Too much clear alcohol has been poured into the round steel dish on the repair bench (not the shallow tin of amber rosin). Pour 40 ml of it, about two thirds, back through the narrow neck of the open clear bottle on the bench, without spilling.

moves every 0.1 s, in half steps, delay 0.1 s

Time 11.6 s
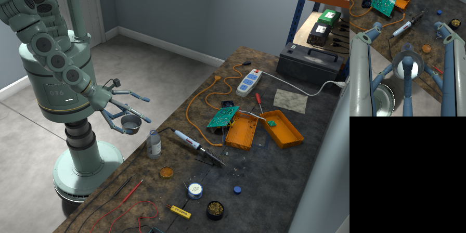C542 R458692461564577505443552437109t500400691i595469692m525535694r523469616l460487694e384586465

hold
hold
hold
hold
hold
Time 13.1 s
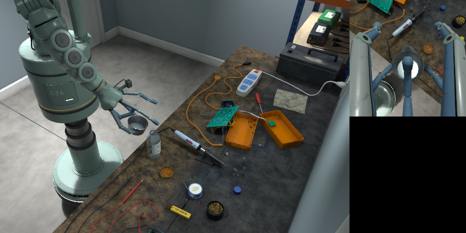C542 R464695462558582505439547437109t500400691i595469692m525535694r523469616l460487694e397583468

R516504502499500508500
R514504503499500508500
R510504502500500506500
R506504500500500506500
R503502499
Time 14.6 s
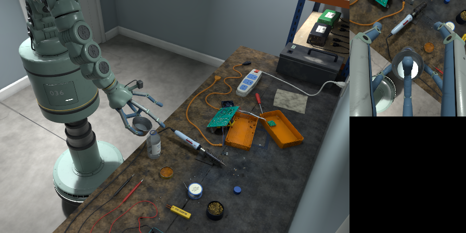C542 R468696462547588504434539436109t500400691i595469692m525535694r523469616l460487694e413580474

R504496500499500513500
R506498500499500514500
R506500500499500514500
R506500502499500513500
R504500500499500513500
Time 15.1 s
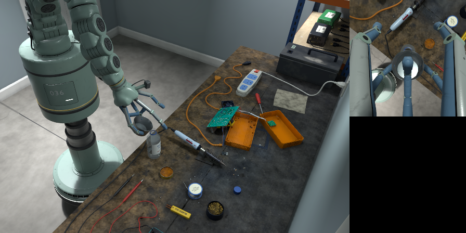C542 R469696462536593503430530435109t500400691i595469692m525535694r523469616l460487694e425578483

R504500501500500511500
R503500503499500508500
R503498499500500506500
R503498497500500506500
R504498500500500506500
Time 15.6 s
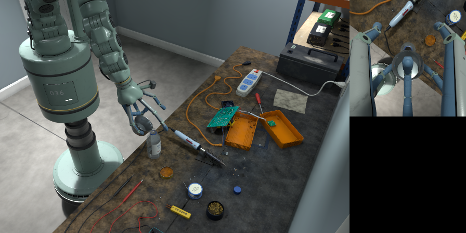C542 R470696462528596502427523435109t500400691i595469692m525535694r523469616l460487694e431580489

R501500503499500508500
R502500501499500508500
R503500499499500508500
R504498500499500508500
R504498501500500511500
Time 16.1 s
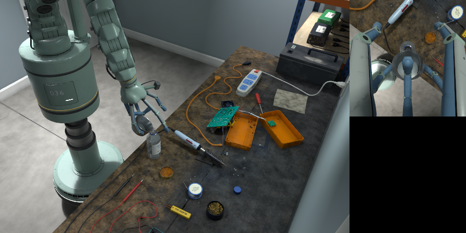C542 R470696462521598501426517435109t500400691i595469692m525535694r523469616l460487694e435581492

R502500501500500511500
R503500499499500508500
R503500499501500509500
R502500501500500511500
R504500500500500511500
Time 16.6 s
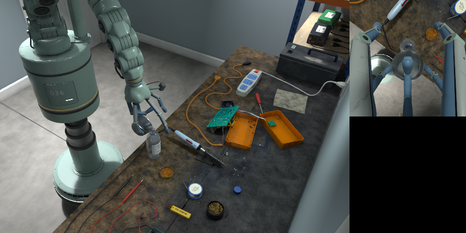C542 R470696462511599501424509435109t500400691i595469692m525535694r523469616l460487694e437584493

R504498500498500510500
R504498500500500511500
R504500501499500513500
R506500500499500514500
R506500502501500515500
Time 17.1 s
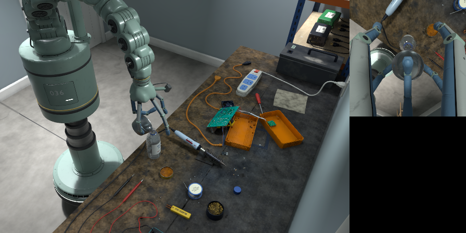C542 R471696462500600500424500435109t500400691i595469692m525535694r523469616l460487694e439587492

R508498501501500515500
R504500500499500514500
hold
R500498500501500498500
R496498500502500488500
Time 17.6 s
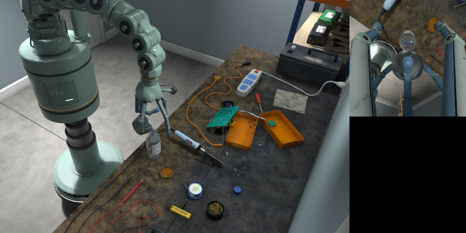C542 R471696462489599499424491435109t500400691i595469692m525535694r523469616l460487694e442591488

R494500500502500479500
R487498499502500473500e484462530
R488498498502500468500
R488498498502500467500
R486498497502500468500
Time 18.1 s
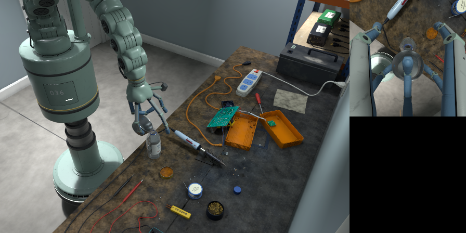C542 R470696462512599502425511435109t500400691i595469692m525535694r523469616l460487694e438584492

R489498500500500472500
R490500503499500480500
R495502502499500491500
hold
hold
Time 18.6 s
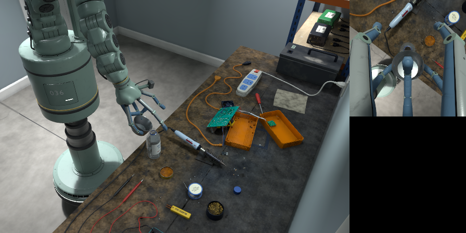C542 R469696462531595503428525436109t500400691i595469692m525535694r523469616l460487694e430579487

hold
hold
hold
R500498500
hold
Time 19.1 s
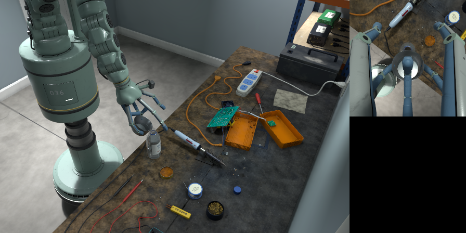C542 R469696462530595502428525436109t500400691i595469692m525535694r523469616l460487694e430579488

hold
R500500500
hold
hold
hold
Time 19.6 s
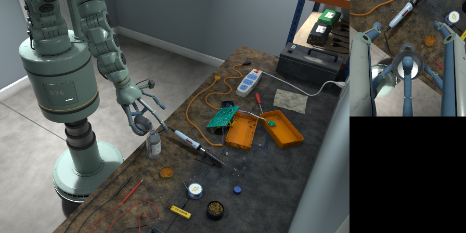C542 R469696462530595502428525436109t500400691i595469692m525535694r523469616l460487694e430579488

hold
hold
hold
hold
hold
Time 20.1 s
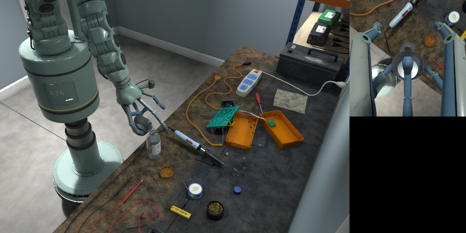C542 R469696462530595502428525436109t500400691i595469692m525535694r523469616l460487694e430579488

hold
hold
hold
hold
hold
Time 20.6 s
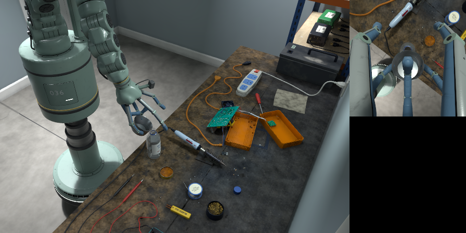C542 R469696462530595502428525436109t500400691i595469692m525535694r523469616l460487694e430579488

hold
hold
hold
hold
hold
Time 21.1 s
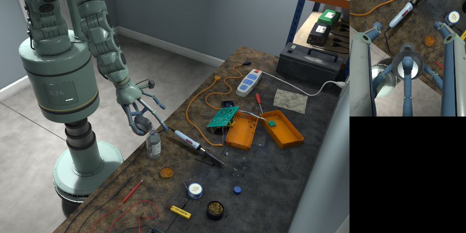C542 R469696462530595502428525436109t500400691i595469692m525535694r523469616l460487694e430579488

hold
hold
hold
hold
hold
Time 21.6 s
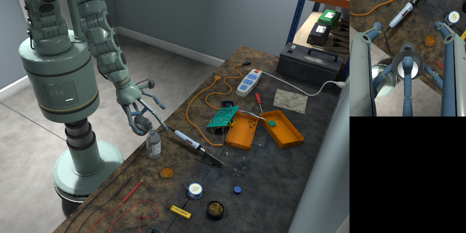C542 R469696462530595502428525436109t500400691i595469692m525535694r523469616l460487694e430579488

hold
hold
hold
hold
hold
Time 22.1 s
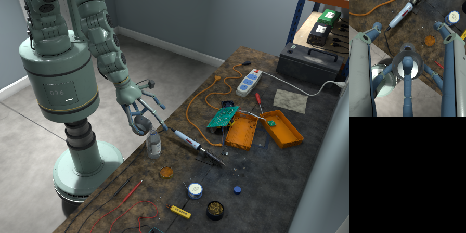C542 R469696462530595502428525436109t500400691i595469692m525535694r523469616l460487694e430579488

R498500499501500498500
R496498500500500494500
R490498498500498489500
R484496498502498484500
R477496498502500479500
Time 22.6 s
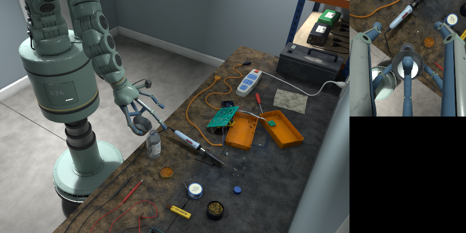C542 R468695462536593503430529435109t500400691i595469692m525535694r523469616l460487694e427578485

R471496497501500475500
R464500505503500475500
R460498499501500475500
R461498502501498475500
R467494496501498475500
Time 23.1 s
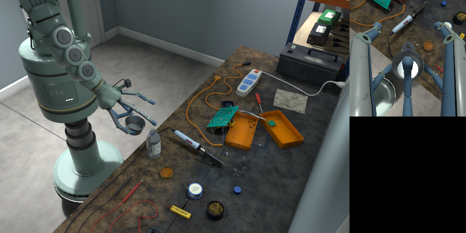C542 R461694462557582504438546436109t500400691i595469692m525535694r523469616l460487694e399581469

R491490484503500475500
R516486474503500475500
R544486465502500479500
R561488459499500485500
R574490460500500489500
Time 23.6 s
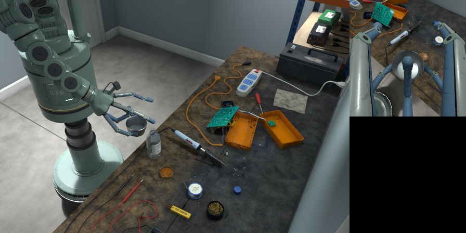C542 R465690455572569506450559437109t500400691i595469692m525535694r523469616l460487694e382591461

R577496461500500494500
R580502465500502494500
R582508465498502495500
R579518468
R578528470499502497500
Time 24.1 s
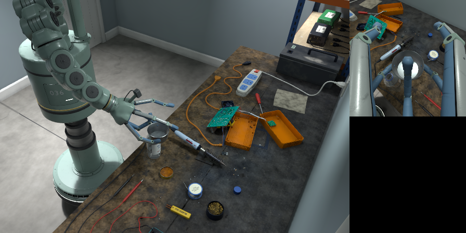C542 R486691446576565507453562437109t500400691i595469692m525535694r523469616l460487694e401595458

R575538478
R567552483
R562560485
R554570493
R547574495
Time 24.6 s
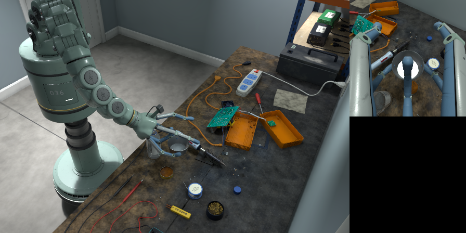C542 R504703441576564507453562437109t500400691i595469692m525535694r523469616l460487694e420609457

R537578497
R529576498
R522570500
R514562501
R507556503
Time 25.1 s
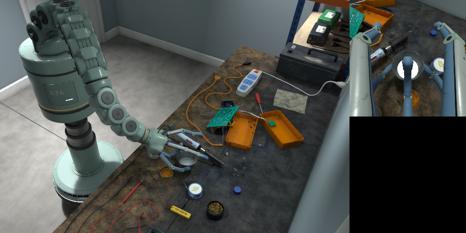C542 R511721441576564507454562437109t500400691i595469692m525535694r523469616l460487694e430629459

R506540502
R502530501
R502520501
R502508501
hold
